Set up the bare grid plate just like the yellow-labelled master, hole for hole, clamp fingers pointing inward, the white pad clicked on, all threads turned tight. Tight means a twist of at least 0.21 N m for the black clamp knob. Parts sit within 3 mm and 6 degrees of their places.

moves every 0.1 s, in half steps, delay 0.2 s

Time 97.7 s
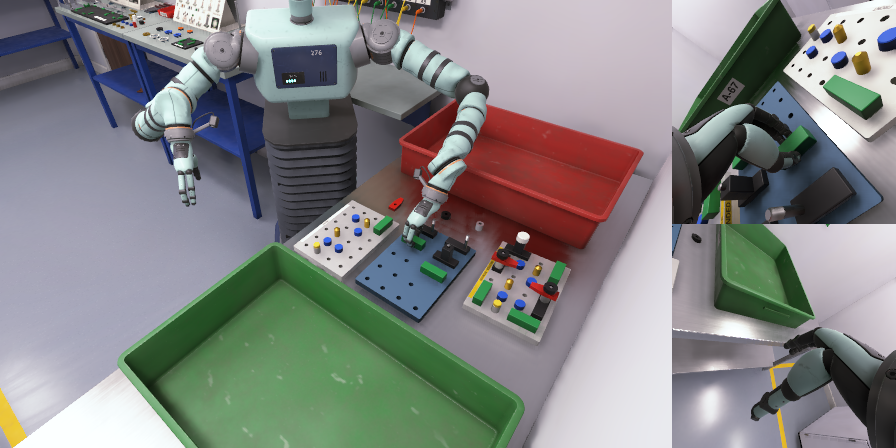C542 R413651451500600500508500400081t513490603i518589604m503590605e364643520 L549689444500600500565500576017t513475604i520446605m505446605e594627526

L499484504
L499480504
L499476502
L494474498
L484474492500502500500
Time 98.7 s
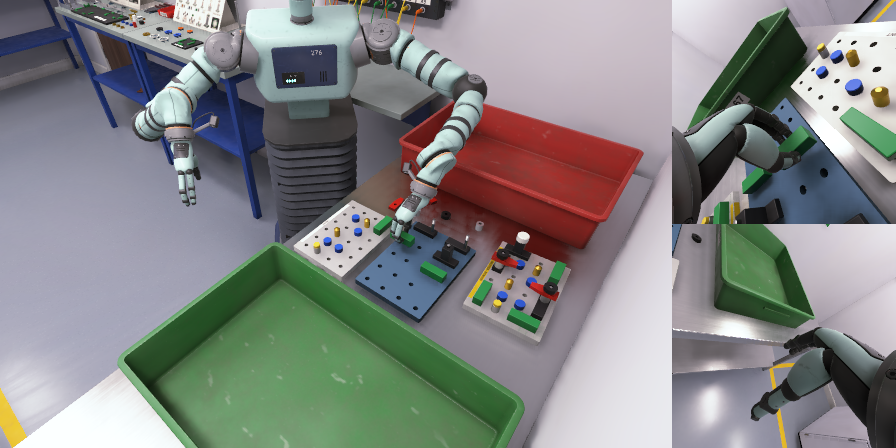C542 R414650451500600500508500400081t513490603i518589604m503590605e364643520 L538682439500600500565500576017t513475604i520446605m505446605e591624520

L391496472
L395498478
L404500485e429504460
L420502491e440502470
L440504496
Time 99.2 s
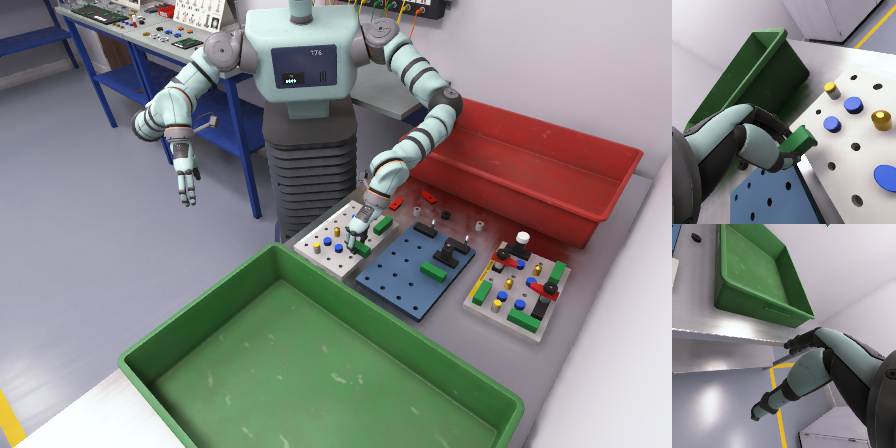C542 R413651451500600500508500400081t513490603i518589604m503590605e364643520 L510682431500600501565499576017t513475604i520446605m505446605e572627506

L462506499
L480506502
L493502502
L497500503
hold
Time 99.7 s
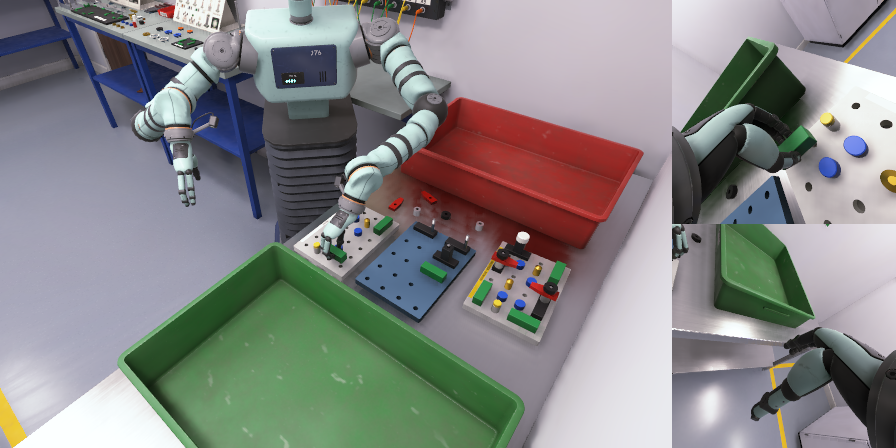C542 R413651451501600500508500400081t513490603i518589604m503590605e364643520 L497684430500600500565500576017t513475604i520446605m505446605e562628501

hold
hold
L502498501500502500500
L502502501
L502504501
L502506501
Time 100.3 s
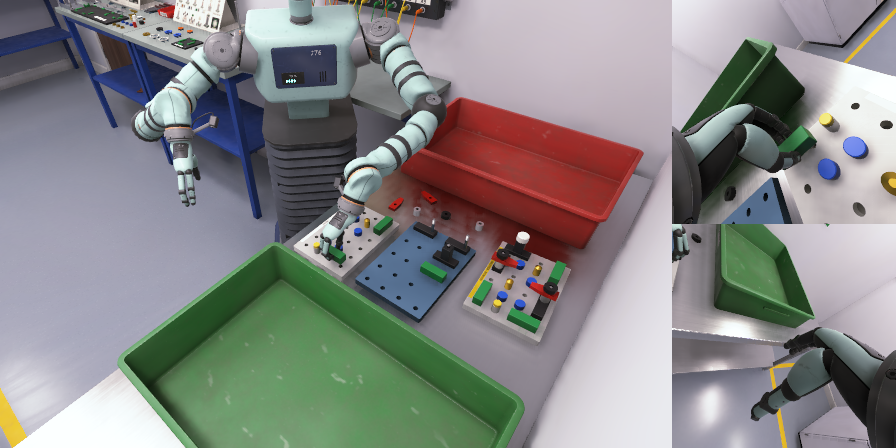C542 R413651451501600500508500400081t513490603i518589604m503590605e364643520 L497685430500600500566500575017t513475604i520446605m505446605e561628501

L501506503
L501508503
L501508503
L501510504
L501508504
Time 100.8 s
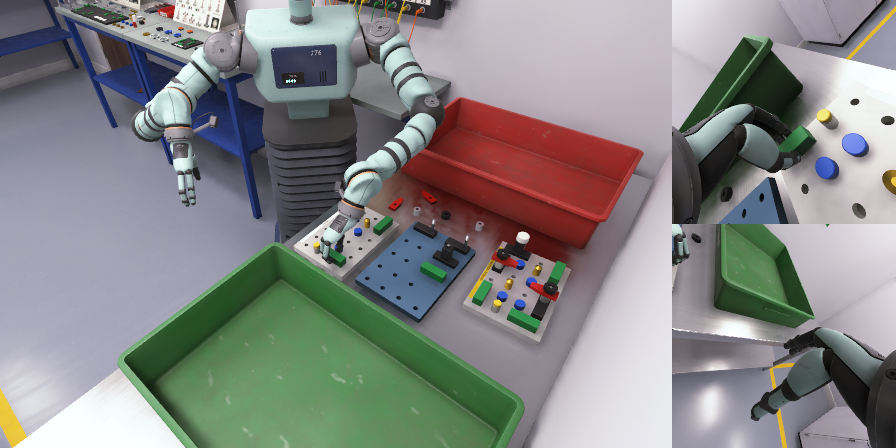C542 R413651451501600500508500400081t513490603i518589604m503590605e364643520 L497687429500600500566500575017t513475604i520446605m505446605e560630501

L501506504
hold
hold
hold
L501496503
hold
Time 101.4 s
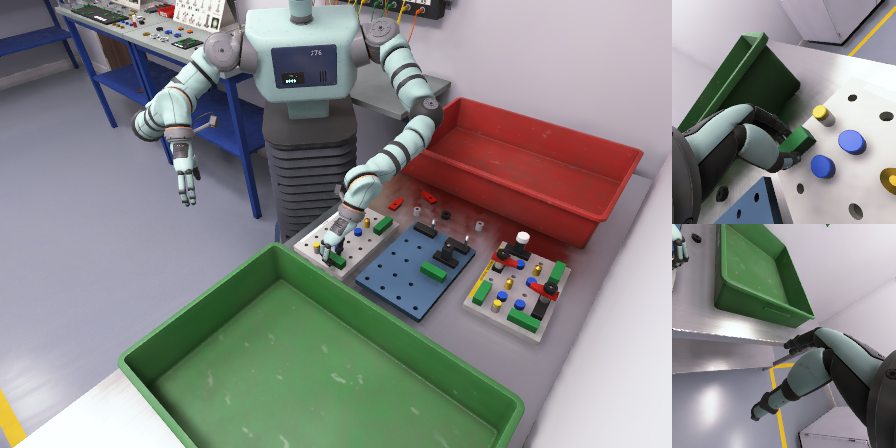C542 R413651451501600500508500400081t513490603i518589604m503590605e364643520 L497689429500600500566500575017t512475604i520446605m505446605e559631501

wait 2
Lt501489497i499506498m500505498
Lt500497499i500502499m500502499
Lt500501500i500499500m500499500
Lt500501500i500499500m500499500
Lt500502500i500498500m500498500
Lt500502500i500497500m500498500
Lt500502500m500497500
Lm500498500
Lt500503500i500497500m500497500
L501494503t500504500
L501486504m500498500
L503474503
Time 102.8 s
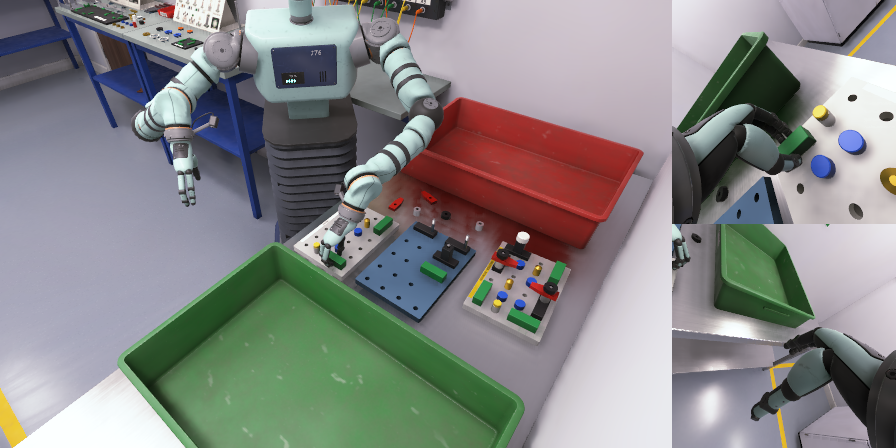C542 R413651451501600500508500400081t513490603i518589604m503590605e364643520 L497689429500600500566500575026t512479604i520441605m505441605e559631501

L508464501500496500500t501503500i500497500m500497500
L522460499500484500500t501508500i500492500m500492500
L540462495500470500500t500513500i500487500m500487500
L556468490500458500500t500517500i500484500m500483500
L570476489500450500500t500515500i500485500m500485500
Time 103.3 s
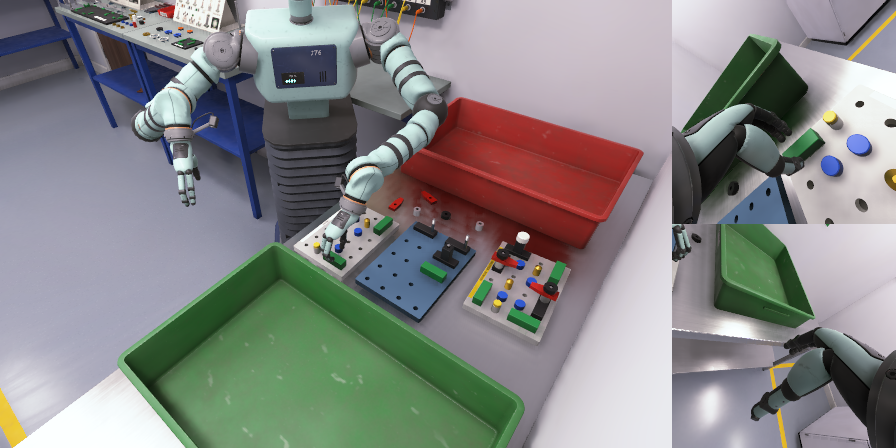C542 R413651451501600500508500400081t513490603i518589604m503590605e364643520 L499683429500600500562500579036t513485604i520436605m505436605e563628501

L574484488500446500500t500510500
L577490487500442500500
L577492487500442500500
L579494488498442499500
L579496488498440499500
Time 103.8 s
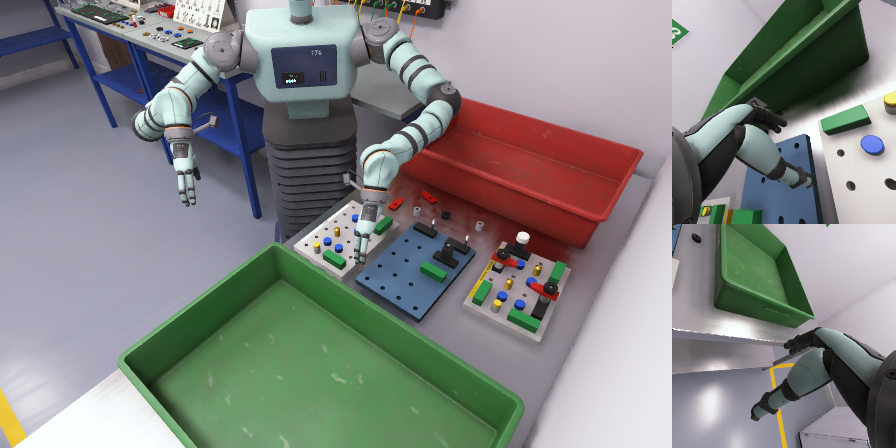C542 R413651451501600500508500400081t513490603i518589604m503590605e364643520 L518678425500600500519500598073t512503605i520417606m505418605e571624504

L577498487500440500500
L577498487501442498500
L577498487501442498500
L572500487500446500500e482494490
L565502489500450500500
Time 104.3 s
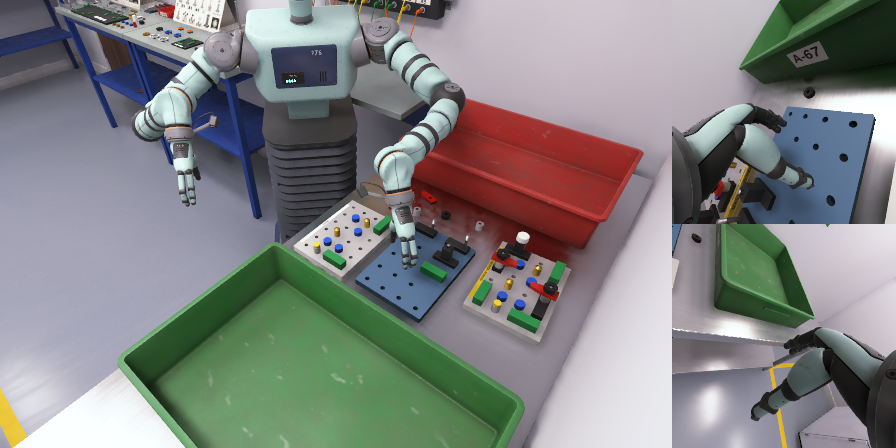C542 R413651451501600500508500400081t513490603i518589604m503590605e364643520 L539677421500600500464500593074t512504605i520417606m505417605e573623505

L554504492501458498500
L543506494499468497500
L527506497499480497500
L515506501500488500500
L508502503
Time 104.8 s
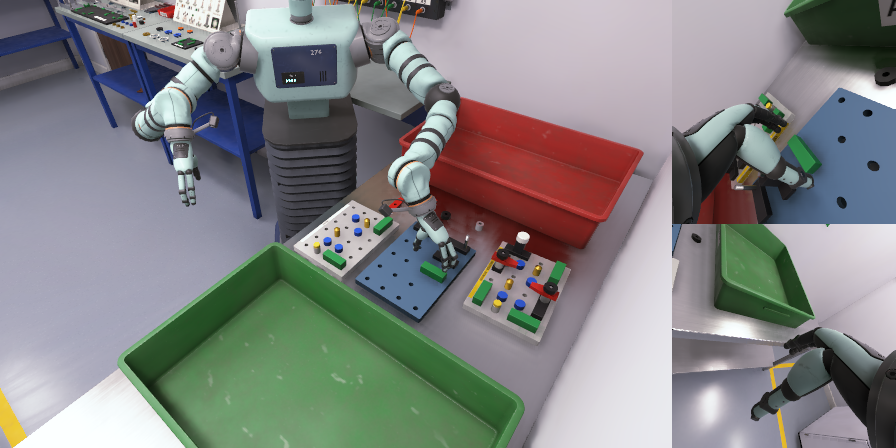C542 R413651451500600500508500400081t513490603i518589604m503590605e364643520 L555679417500600500428500570074t512504605i520417606m505417605e569623503

hold
hold
L499498502
L499506502501498498500
L501516503
L501526503
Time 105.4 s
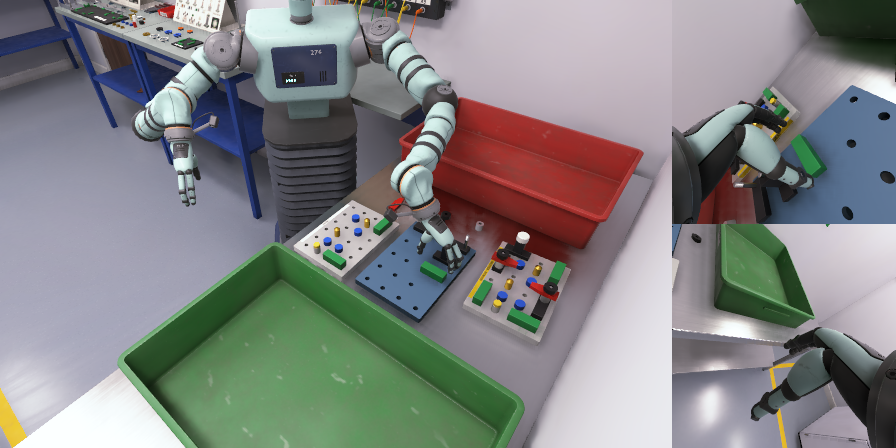C542 R413651451500600500508500400081t513490603i518589604m503590605e364643520 L557680417500600500425500566074t512504605i520417606m505417605e567623502

L501532504
L501528504
L501518503t500497500i500502500m500502500
L501508503t500496500i500504500m500504500
L501502504t500499500i500501500m500500499
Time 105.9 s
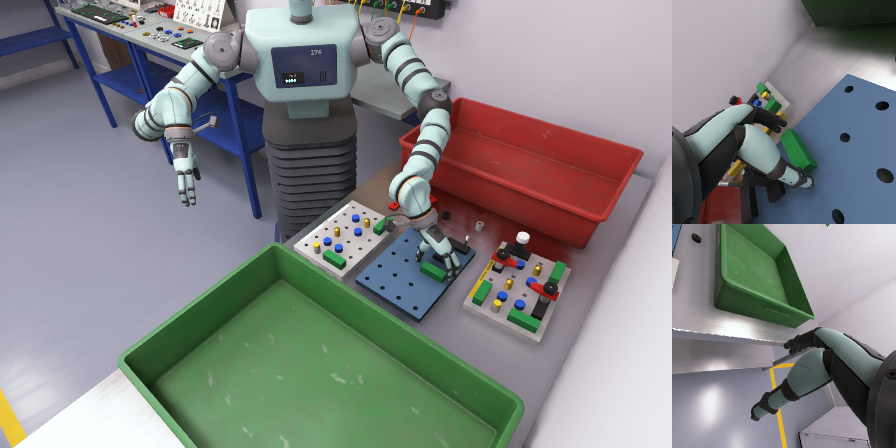C542 R413651451501600500508500400081t513490603i518589604m503590605e364643520 L558688417500600500424500565074t512504605i520417606m505417605e564627502

L501500504t500495501i500502500m500503500
Lt500499500m500501500
Lt500496500m500503500
Lt500491500i500503500m500505500
Lt500498500i500503500
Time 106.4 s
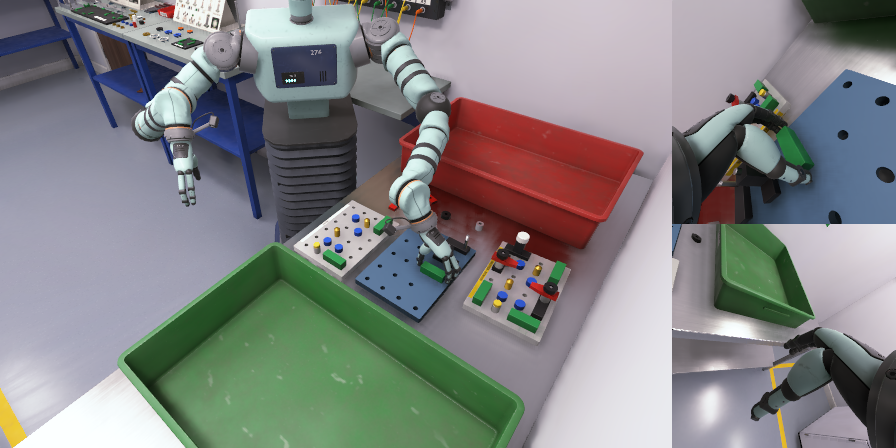C542 R413651451501600500508500400081t513490603i518589604m503590605e364643520 L558690417500600500424500565066t513499605i520421606m505421605e564628502

Lt500502500i500504500m500505500
Li500504500m501500500
hold
Lt500502500i500504500m500499500
Lt500498500i500501500m499502500
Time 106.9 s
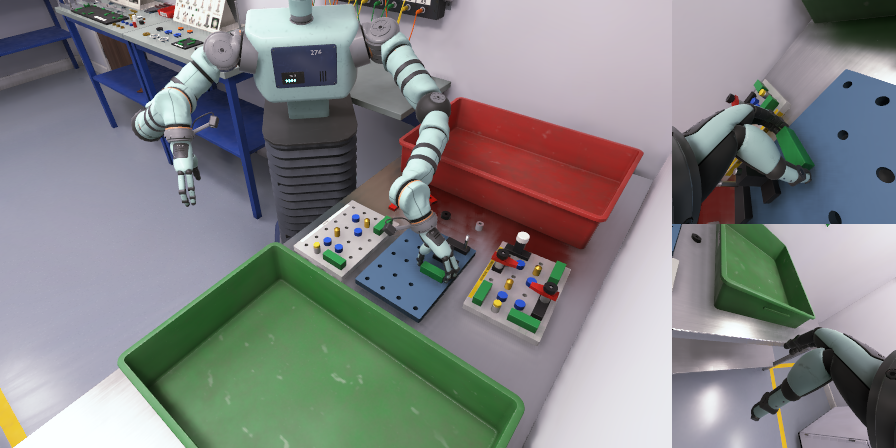C542 R413651451501600500508500400081t513490603i518589604m503590605e364643520 L558690417500600500424500565061t513499605i520425606m506425605e564628502

Lt500491500i500503500m499506500
Lt501484500i500506500m500509499
Lt501484500i500507500
Lt501484500i500509500m500509499
hold
Lt500484499
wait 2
L499492502
L499490502
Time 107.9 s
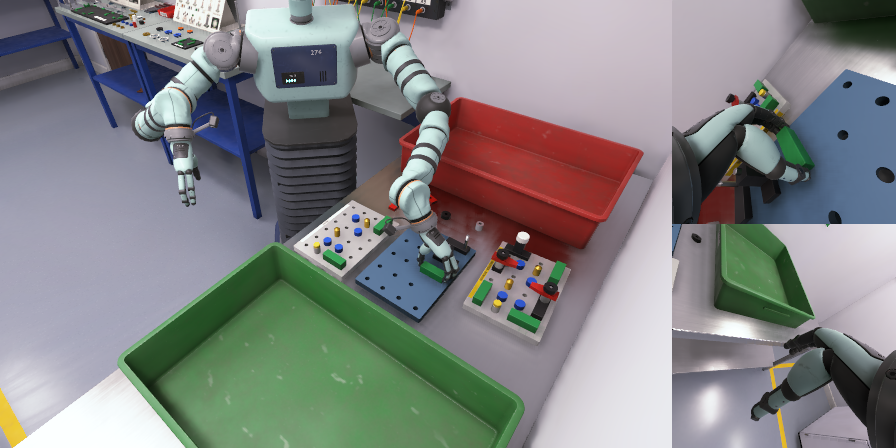C542 R413651451501600500508500400081t513490603i518589604m503590605e364643520 L558690417500600500424500565057t513497605i520427606m505427605e564628502

L501486504
L501482504
L499480502
L499476502
L498468506500502500500
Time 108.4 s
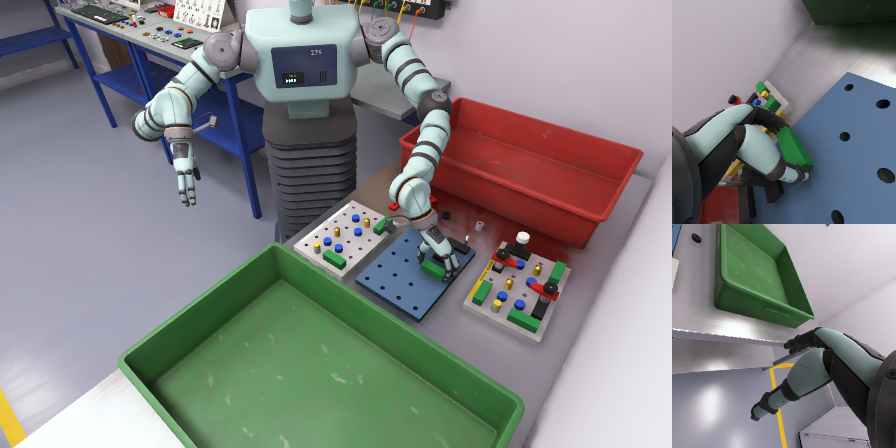C542 R413651451501600500508500400081t513490603i518589604m503590605e364643520 L558688417500600500424500565057t512497605i520427606m505427605e565627502

L493462508500506500500
L474454514500516500500
L451450525500530500500t502484500i499508500e529476508
L428458536502544501500e530480511
L411468543502554501500e524490511
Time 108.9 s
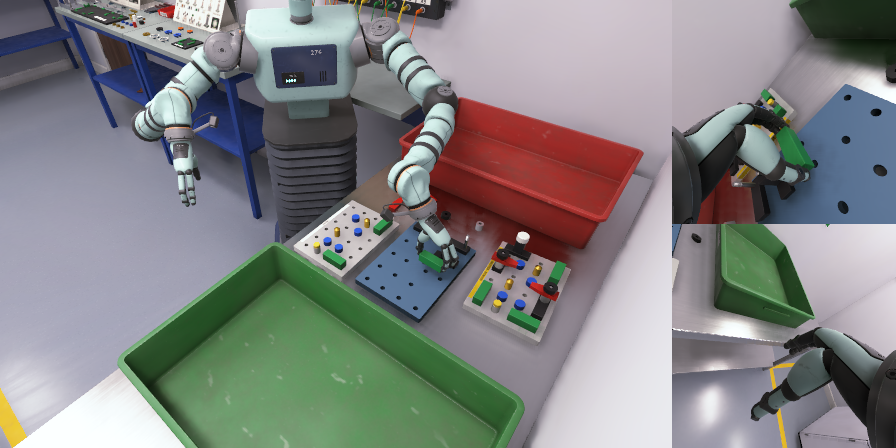C542 R413651451501600500508500400081t513490603i518589604m503590605e364643520 L555679418501600500428501570057t512497605i520427606m505427605e569623503

L402478544502558501500e516496508
L399486545501560503500e507500505
L399490545501560503500e501504503
L399494545501560503500e494506498
L399500547502562501500
